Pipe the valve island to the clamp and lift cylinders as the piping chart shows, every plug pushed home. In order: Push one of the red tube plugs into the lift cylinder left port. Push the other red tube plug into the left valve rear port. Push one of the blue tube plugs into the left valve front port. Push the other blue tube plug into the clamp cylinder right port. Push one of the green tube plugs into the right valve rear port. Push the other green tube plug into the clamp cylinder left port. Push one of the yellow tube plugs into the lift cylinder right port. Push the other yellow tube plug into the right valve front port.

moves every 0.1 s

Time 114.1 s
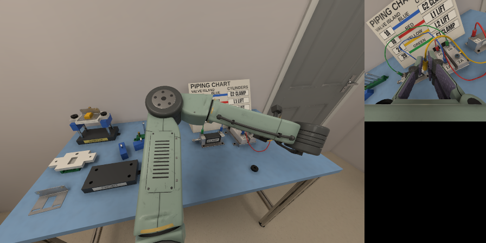C534 R570576362488541590592538494011e487539324

R529494517520484479500
R530498517521485480500
R530503517521485481500e552517501
R532509517520484484500e561508491
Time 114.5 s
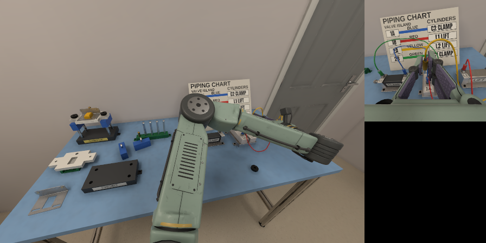C534 R582576369475519595597508524011e507544325

R531514517517483488500e566502482
R523523512510487495500e554507484
R513533507502493501500e534516493
R506532505498497503500e516518500
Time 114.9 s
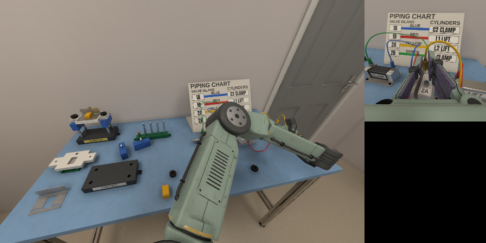C534 R590584374461508592592498539011e529548320

R504524504e509514501
R502512502
R500505501
hold
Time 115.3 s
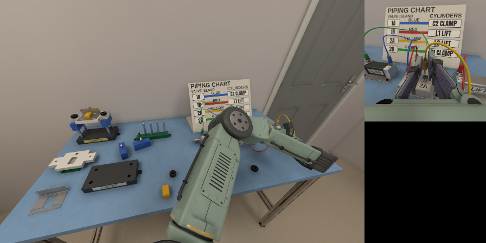C534 R592591375460509591592500540011e532552320

hold
hold
hold
hold
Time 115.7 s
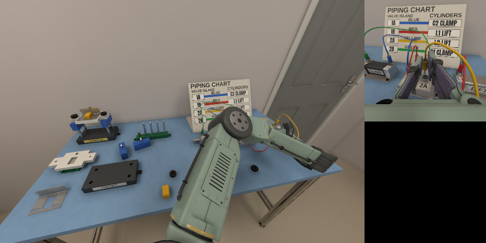C534 R592591375460509591592500540011e532552321

hold
R501503500
R501507500
R501508500
R501507500
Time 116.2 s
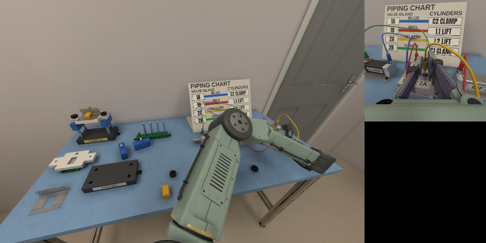C534 R592593375460509591592500540011e533554321

R500506500
R500507500
hold
hold
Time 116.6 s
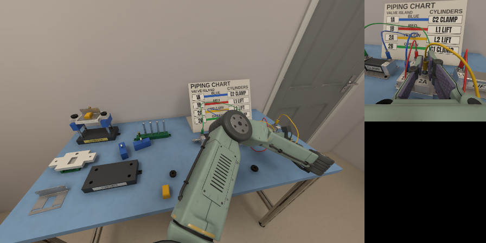C534 R592595375460509591592500540011e533555321

hold
R500506500
R500510500
R500514500
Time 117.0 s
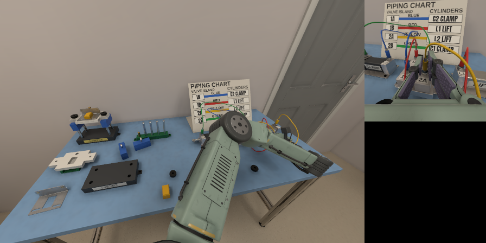C534 R592596375460508591592499540011e533556321

R500514501
R500514501
R500509501
R500506501
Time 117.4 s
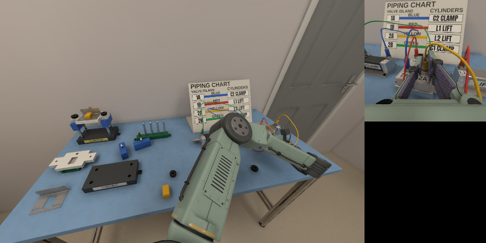C534 R592598375460507591591499540011e534558322

R500503501
R500501501
R500499501
hold
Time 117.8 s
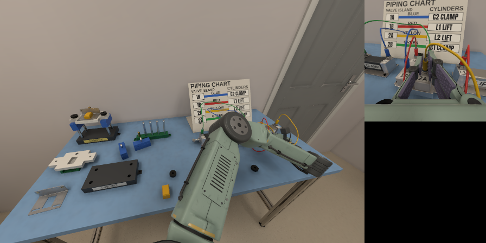C534 R592597375460509591592500540011e533557321

hold
R500499500500500500514
hold
hold
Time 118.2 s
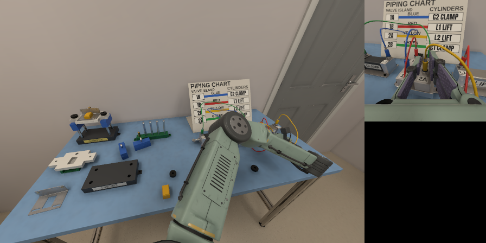C534 R592597375460509591592500540022e533557321

hold
hold
hold
R503500493e505493495
R509500480e515486487
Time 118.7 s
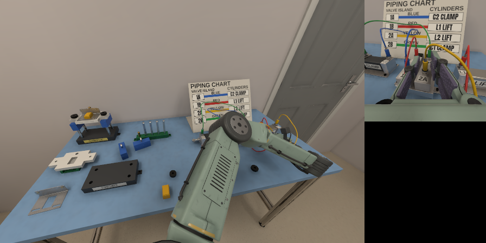C534 R592597374460509591592500540025e534556321

R514497467500502500500e519478481
R513493461500505500500e514474480
R511487457500508500500e506471482
R509482455499511500500e499470485
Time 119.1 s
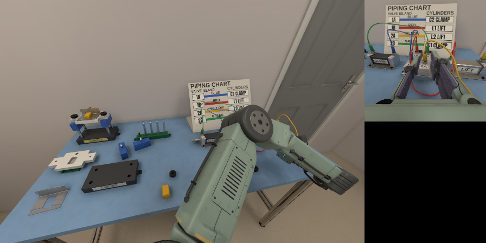C534 R598594359467509594594500533025e540545313

R509481455499512500500e498471485
R510486459500509500500e504477482
R509492470500505500500e508486484
R505497486e505494492
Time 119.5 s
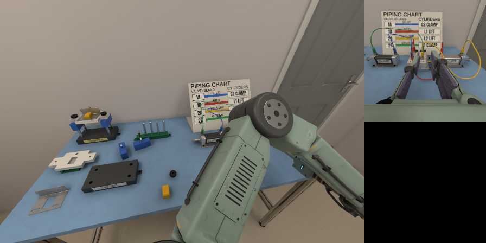C534 R601589343480509598598500520025e541535306

hold
hold
R500500500
hold
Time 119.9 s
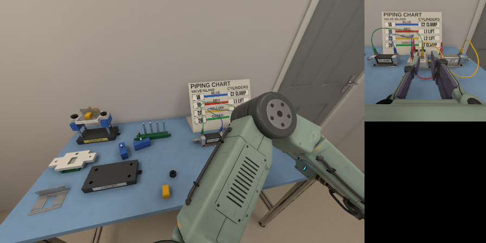C534 R602588341480509598598500520025e541535306

hold
hold
hold
hold
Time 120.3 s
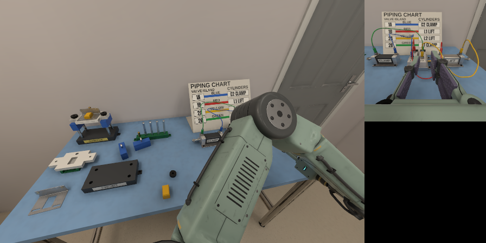C534 R602588341480509598598500520025e541535306

hold
hold
hold
hold
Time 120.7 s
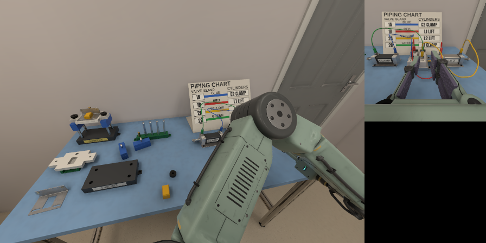C534 R602588341480509598598500520025e541535306

done
